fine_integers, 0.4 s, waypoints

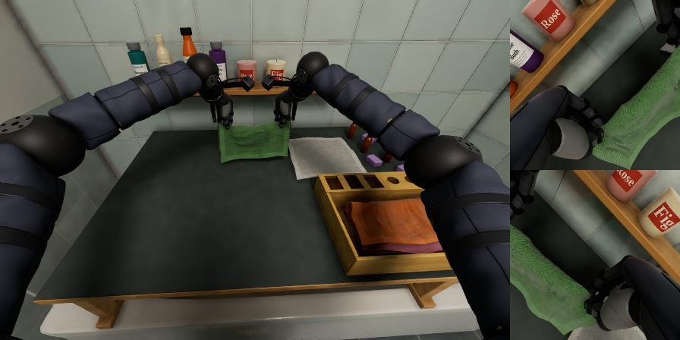R 734 -92 160, 4 0 -100, 96 26 4, 0, tips 18 44 122, 23 60 126, 5 59 125, -13 53 122, -28 55 109. L 721 93 159, 4 2 -100, -99 13 -4, 0, tips 16 -46 121, 21 -61 126, 3 -59 125, -13 -54 122, -28 -57 109. Base. Head 0 40. Camera 135 0 461, 76 0 -64, 0 -100 0
73383,-9157,15955,18853,24732,419,27,1798,4406,12196,2349,5977,12609,464,5890,12511,-1269,5307,12201,-2785,5496,10922,72115,9284,15880,-20479,23305,-208,0,1647,-4650,12102,2083,-6134,12553,341,-5908,12479,-1267,-5399,12194,-2781,-5655,10908,0,0,0,-8,7005

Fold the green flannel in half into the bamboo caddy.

71673,-10315,18747,18571,24778,560,0,1853,6734,10955,2000,4074,11862,478,5079,12160,-1269,5374,12197,-2784,5491,10922,70123,8068,18667,-20587,23053,-363,0,1862,-6747,10999,1958,-4295,11827,469,-5201,12146,-1268,-5392,12195,-2775,-5651,10909,-2,0,-1,10,7030
